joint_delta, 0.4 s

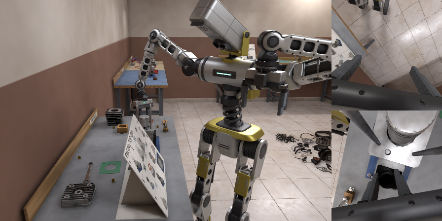R joints 5 122 -72 117 -34 24 -118, 166 -470 903, 7 25 -97, 96 -27 0, 33. L joints 145 64 -119 120 -61 98 -128, 330 270 1182, 0 0 -100, 0 100 0, 110. Torso joints 477. Base. Camera 1117 573 1431, -70 -64 -32, -68 73 0

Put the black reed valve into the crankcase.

R488473503483491489503468 L499493501497503499502500 B500500500
